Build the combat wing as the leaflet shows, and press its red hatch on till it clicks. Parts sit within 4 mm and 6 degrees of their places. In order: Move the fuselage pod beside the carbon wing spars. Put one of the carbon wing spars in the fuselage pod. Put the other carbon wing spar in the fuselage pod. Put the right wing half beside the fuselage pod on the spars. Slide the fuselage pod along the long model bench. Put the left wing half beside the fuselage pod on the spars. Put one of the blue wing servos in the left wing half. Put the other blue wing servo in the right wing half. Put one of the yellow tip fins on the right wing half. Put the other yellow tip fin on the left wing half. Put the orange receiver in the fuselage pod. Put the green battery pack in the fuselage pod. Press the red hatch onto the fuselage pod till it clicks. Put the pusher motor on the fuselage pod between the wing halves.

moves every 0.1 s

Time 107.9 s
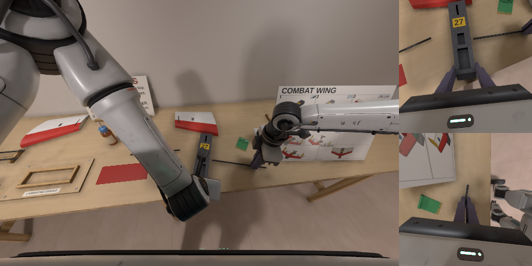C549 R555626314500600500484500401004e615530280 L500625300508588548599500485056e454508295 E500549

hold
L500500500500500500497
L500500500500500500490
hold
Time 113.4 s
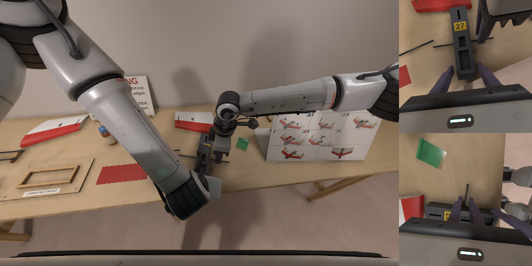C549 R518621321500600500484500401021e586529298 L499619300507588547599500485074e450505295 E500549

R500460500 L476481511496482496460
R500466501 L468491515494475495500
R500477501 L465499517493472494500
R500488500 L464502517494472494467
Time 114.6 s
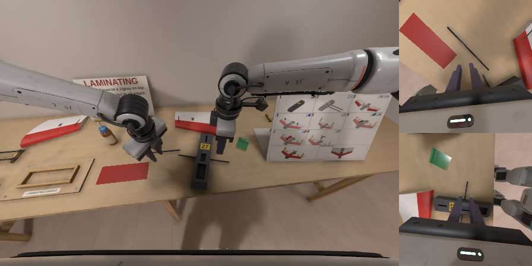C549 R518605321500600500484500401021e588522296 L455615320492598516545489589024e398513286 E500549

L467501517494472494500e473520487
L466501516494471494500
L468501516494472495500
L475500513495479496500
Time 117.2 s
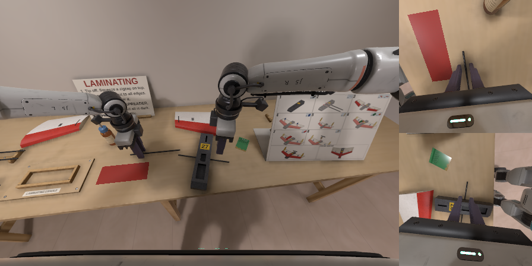C549 R518605321500600500484500401021e588522296 L435628330500600500487500599024e388527282 E500549

hold
hold
hold
hold
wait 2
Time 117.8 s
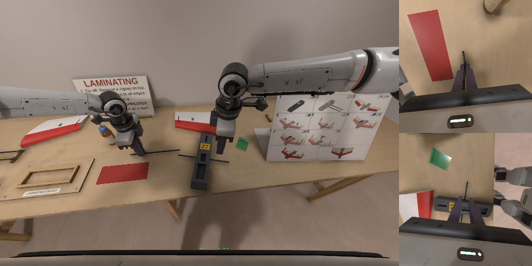C549 R518605321500600500484500401021e588522296 L435628330500600500487500599005e388527282 E500549

R498500501500493500540 L500488500
R496501502500485500540 L501477501500501500500
R494502502501478499540e493499503 L511478508500505500500e508488504
R493502502501473499540e491499503 L522489516500510500500
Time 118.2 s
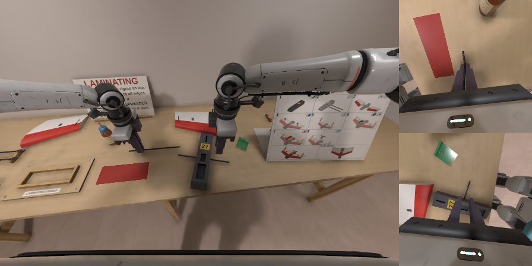C549 R517605321500600500499500400021e586522297 L436622330500600500489500599005e388524282 E500549

R492502503501471499540 L530503524500514500500
R492503503500471499535 L533513526500515500500
R492502503500471499500 L528514522501512500500
R492502503501471500500 L520510515501509500500
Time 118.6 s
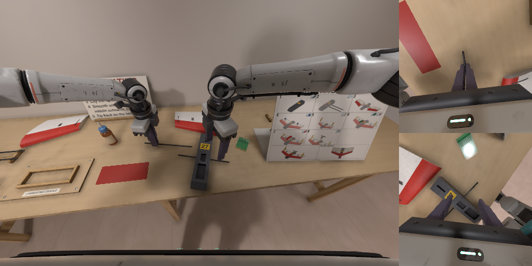C549 R513606322502600501547501412080e582523298 L450624341500600499511501599005e402527292 E500549

R492502503501471500500 L510505508501505499500
R492502503501471499500 L504502503500502499500
R492502503501471499500
R492502503501471499500
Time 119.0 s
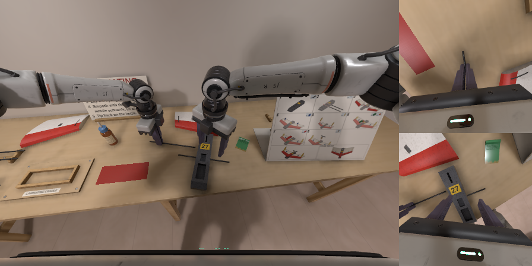C549 R510607324501600504580501441080e579525300 L453626343500600500516500599005e405529294 E500549

R492502503500471499500
R492502503500473499500
R494502502501478500500e495499501 L500500501
R496501502501485500500
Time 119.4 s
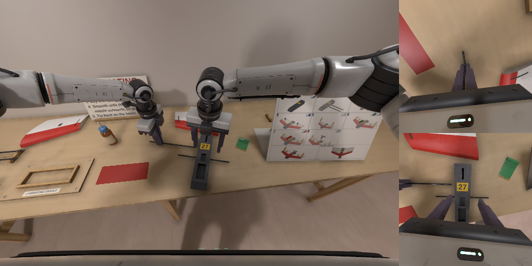C549 R506608325501600505597500476080e577526300 L453626343500600500515500599005e404529294 E500549

R498500501500492500500
R499500500500496500500
hold
hold
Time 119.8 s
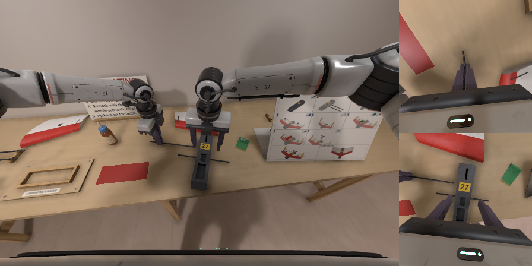C549 R506608325500600505599500485080e576526300 L453626343500600500515500599005e405529294 E500549

hold
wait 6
R498506492504500499500 L502500500
R496512483508500498500 L503500500
R494517475512500498500 L503500500
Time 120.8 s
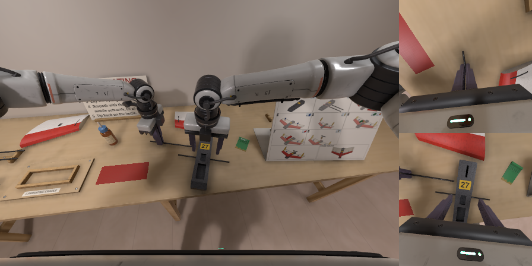C549 R505611322502599511599500485080e575525300 L454626343500600500515500599005e405529294 E500549

R492519471515501498500 L502500500
R492520468516500497500
R492520468516500497500
R492520468516501498500
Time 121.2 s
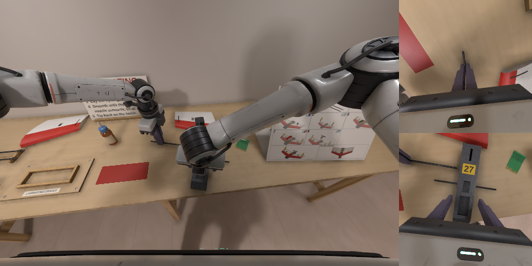C549 R502619308506594534599499484080e564526302 L454626343500600500515500599005e405529294 E500549

R492519470515501498500
R495512482509500499500
R498504494
R501500500
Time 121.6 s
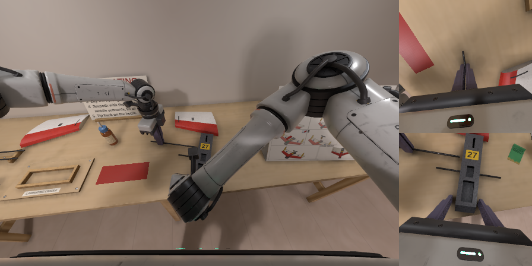C549 R500625300507588548599500484080e551530302 L454626343500600500515500599005e405529294 E500549

R501500500500500500488
hold
hold
hold
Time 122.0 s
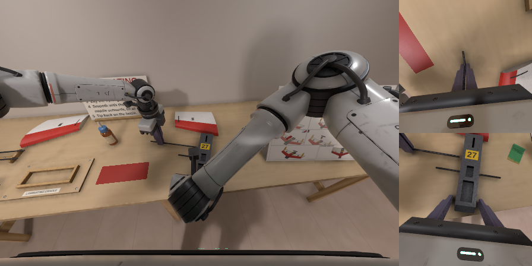C549 R500625300507588548599500484078e551530302 L454626343500600500515500599005e405529294 E500549

hold
hold
R500499501499501500487
hold
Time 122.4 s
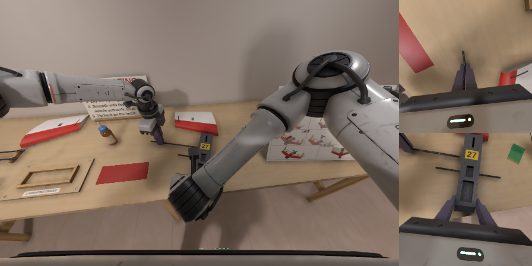C549 R500624300508588547599500484057e552530302 L454626343500600500515500599005e405529294 E500549

R500500500500500500500
hold
hold
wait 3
L502500500
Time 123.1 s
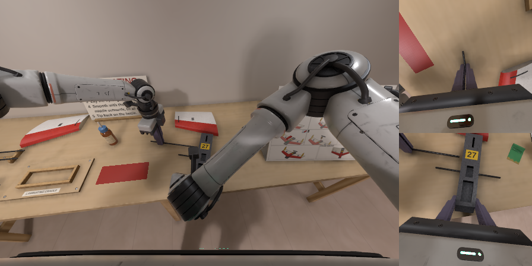C549 R500624300508588547599500484055e552530302 L454626343500600500515500599005e405529294 E500549

L504501499
L504501498
L504501498
L503500499
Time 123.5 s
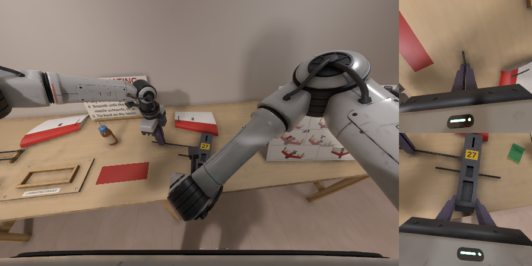C549 R500624300508588547599500484055e552530302 L456626343500600500515500599005e406529295 E500549

hold
L501500500
hold
L500500500
hold
L500500500
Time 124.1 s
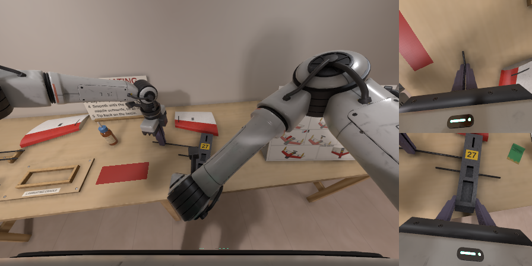C549 R500624300508588547599500484055e552530302 L456626343500600500515500599005e406529295 E500549

L504500499
L508500498
L508500498
L505500500
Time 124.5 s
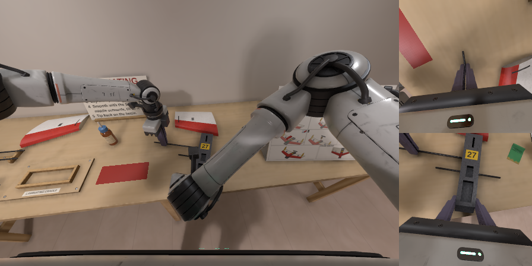C549 R500624300508588547599500484055e552530302 L459626342500600500515500599005e408529295 E500549

L502500500
L501500500
hold
hold
L509500498
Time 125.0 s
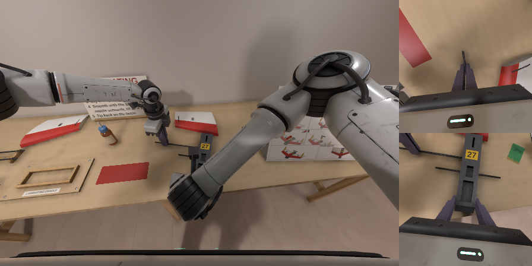C549 R500624300508588547599500484055e552530302 L459626342500600500515500599005e408529296 E500549

L519500497
L527500496
L532499495e523497508
L535499494
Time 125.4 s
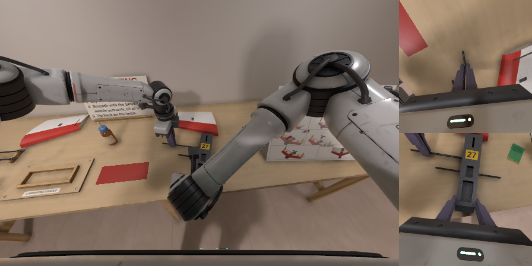C549 R500625300508588547599500484055e552530302 L470626340500600499515501599005e416529298 E500549

L535500494
L535500494
L534500495
L527500496
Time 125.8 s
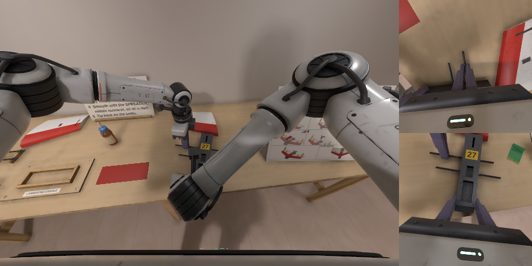C549 R500625300508588547599500484055e552530302 L486626338500600500515500599005e427530301 E500549

L518500497
L510500498
hold
L501500500
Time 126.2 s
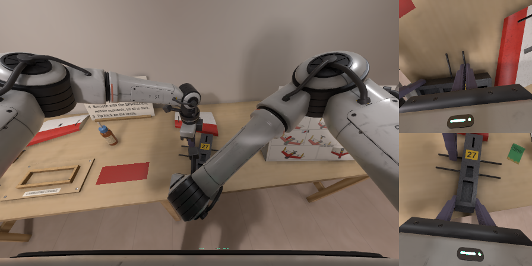C549 R500625300508588547599500484055e552530302 L491626337500600500515500599005e431531302 E500549

hold
hold
R500500500500500500519 L500500500500500500517
hold
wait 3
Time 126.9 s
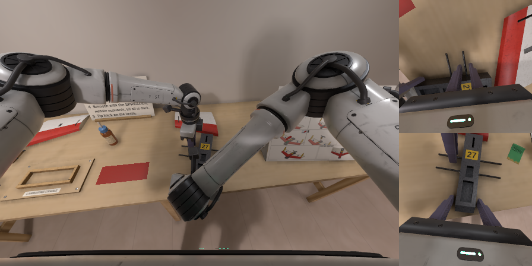C549 R500625300508588547599500484074e552530302 L491626337500600500515500599022e431531302 E500549

hold
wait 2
R500489500 L500486500
R500476500 L499473502501502501540
R500465501 L496472510503508503540
